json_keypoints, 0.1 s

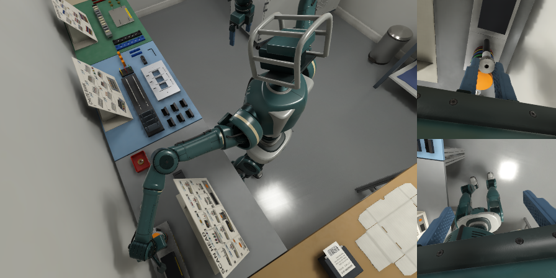R 324 -139 1352, 0 0 -100, 0 -100 0, 110. L 34 766 1029, 0 0 -100, 34 94 0, 24. Base. Camera -145 578 2004, 32 -31 -90, -75 -66 -5
{"right": {"points": [323.7, -139.0, 1471.8, 323.8, -73.8, 1351.9, 323.8, -203.8, 1351.7]}, "left": {"points": [33.8, 767.0, 1148.9, 41.4, 787.0, 1028.8, 26.5, 746.0, 1029.0]}, "base": [0.0, 0.0, 0.000]}

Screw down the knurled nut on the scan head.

{"right": {"points": [323.6, -138.7, 1471.7, 323.7, -73.6, 1351.8, 323.6, -203.6, 1351.6]}, "left": {"points": [33.5, 767.1, 1148.9, 43.6, 794.8, 1028.8, 23.7, 738.5, 1029.0]}}
